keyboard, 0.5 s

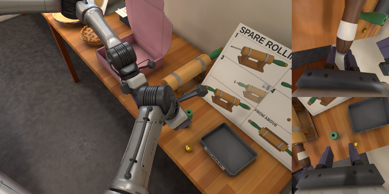R 96 556 340, 45 85 25, 46 1 -89, 44. L -23 598 431, 36 82 -45, 51 -57 -64, 26. Base. Camera 683, -2 80 60, 100 2 0

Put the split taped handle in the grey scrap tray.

R> a3 r8 w5 i1 q2 l2 L> x3
